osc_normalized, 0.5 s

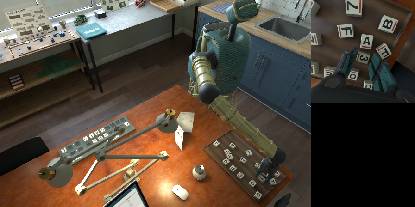R 887 -118 46, 0 0 -100, 93 38 0, 43. Base. Camera 1336 -860 1301, -69 15 -71, 24 97 -3

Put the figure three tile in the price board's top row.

[0.003, 0.000, -0.065, 0.000, 0.000, 0.000, 0.22, 0.000, 0.000, 0.000]
